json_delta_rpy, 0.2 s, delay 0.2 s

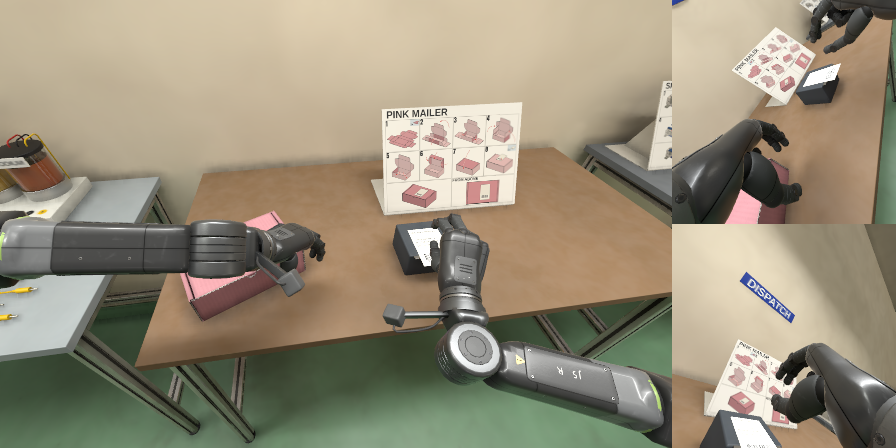R 467 -194 184, 89 -6 -46, 44 -20 87, 21, tips 15 29 124, 24 65 125, 6 65 125, -10 40 67, -22 39 60. L 435 61 127, 15 -10 -98, -82 55 -18, 57, tips 15 -11 124, 24 -83 126, 6 -83 126, -10 -41 66, -22 -39 59. Base. Head 0 42. Camera 81 0 575, 73 0 -68, 0 -100 0

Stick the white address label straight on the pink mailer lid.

{"base": {"forward": -2.1, "left": 2.7, "turn_left": -1.1}}
